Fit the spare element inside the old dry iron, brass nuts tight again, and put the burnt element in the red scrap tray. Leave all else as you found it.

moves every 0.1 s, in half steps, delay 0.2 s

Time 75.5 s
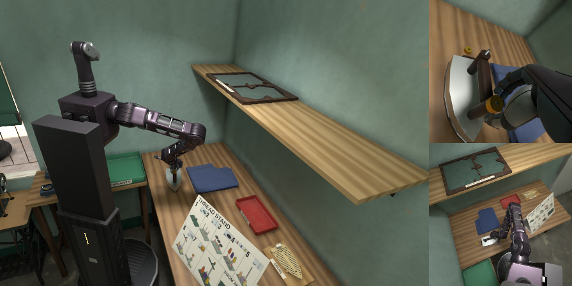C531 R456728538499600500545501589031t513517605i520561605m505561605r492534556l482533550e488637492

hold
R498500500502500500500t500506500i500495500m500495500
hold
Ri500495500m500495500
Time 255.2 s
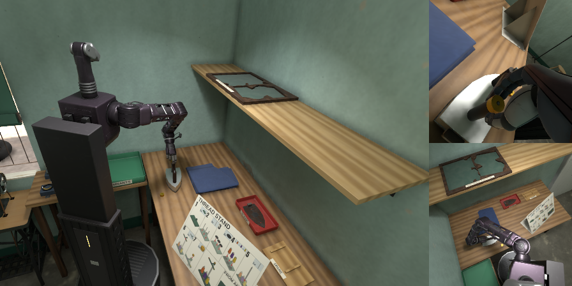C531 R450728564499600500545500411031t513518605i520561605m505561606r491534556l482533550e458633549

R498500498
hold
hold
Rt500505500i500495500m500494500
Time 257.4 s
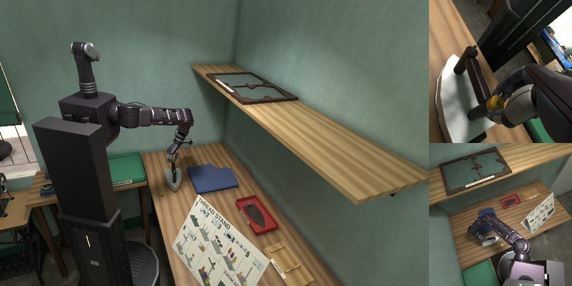C531 R450728564500600500421500438018t513523605i520554605m505554606r492534549l482534544e472638535

R498498498500620500500
R498498498502620500500t501514496r500501499l500501499
R496498498502620500500
R496498498500620500500
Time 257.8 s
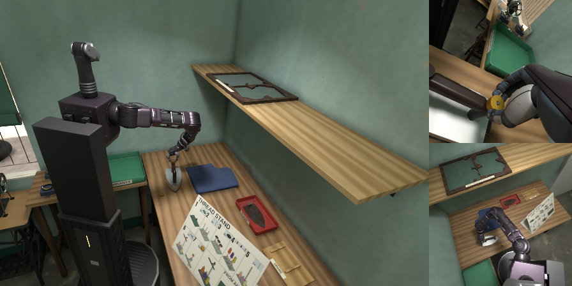C531 R450728564500600500401500516018t513524605i520554605m505554605r492535548l482535543e482635521

R496498498500620502500
R496498500502620502500e510484483
R496498500502620500500e506508479
R496498500500620498500e501536474
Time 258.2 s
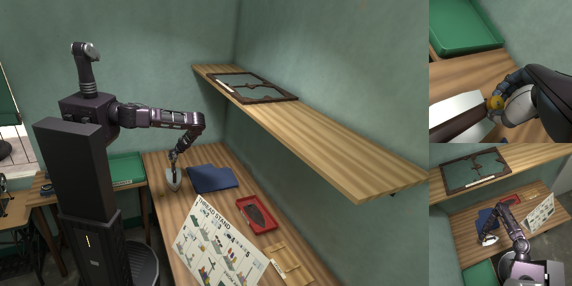C531 R450728564498600501445499584018t513523605i520554605m505553605r492535547l481536542e486631513

R496498498498620498500
R498498498498612500500
R496498498500598500500
R496498498502568498500e481528526
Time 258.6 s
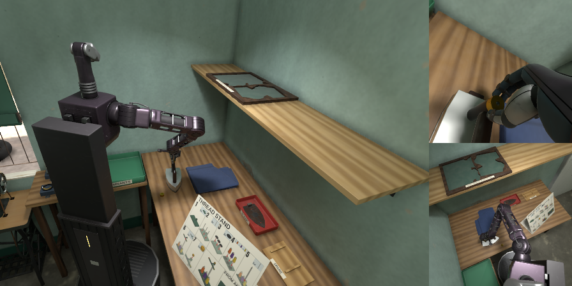C531 R450728564499600500523500597018t513524605i520554605m505554605r492535547l481536542e485638511

R496498498502534498500
R496498498500510498500
hold
hold
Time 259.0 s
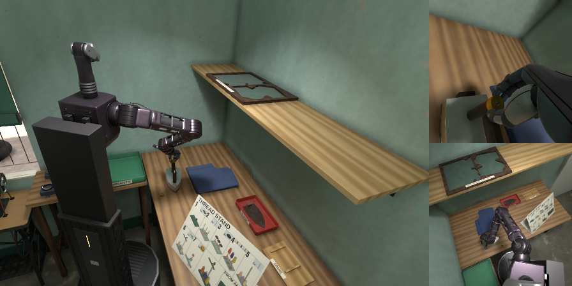C531 R450728564500600501552500585018t513524604i520554605m505554606r492535547l481536542e483642515

R498498500500494500500t501510497i499495498m500494498r500501500
R498498500500484500500t500504499i500498499m500498499
R498498500500464500500t500499500i500501500m500501500r500499500
R496498498500442500500t500497500i500503500m500504500r500499500
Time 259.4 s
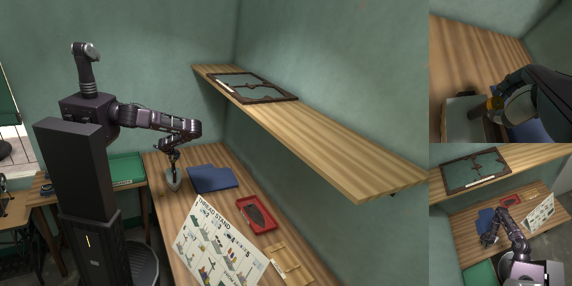C531 R450728564500600500548500588019t513523605i520555605m505554606r492536547l481536542e483642514

R498498500502414500500t500495500i500505500m500505500e521466471
R498498500502394500500t500494500i500506500m500507500r500500503l500499503
R498498500500384500500t500496500i500504500m500504500r500499503l500499502
R498498498500380500500t500499500r500499506l500499504
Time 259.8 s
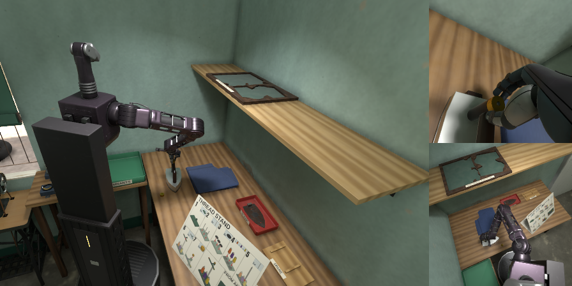C531 R450728564500600501497499600029t513519605i520560605m505560606r492535548l481535543e486636510

R498498500500380500500l501498503
R498498500500380500500l501498503e485486546
R498498502500380500500r500500502l501499503
R500500498498380500500m500499500e475524543
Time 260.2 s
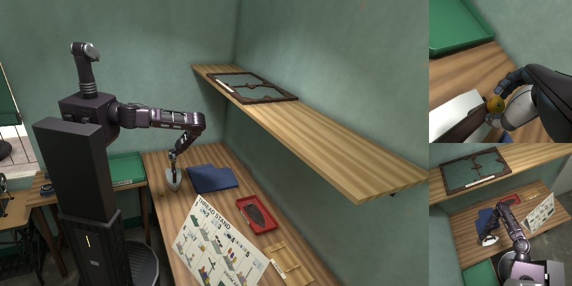C531 R450728564499600501425499567032t513518605i520561605m505562606r492534554l482533547e486631515

R500500496498382500500r500500502
R500500496498382498500l500500501
R496498498500382500500
R494498501500380500500e445522567
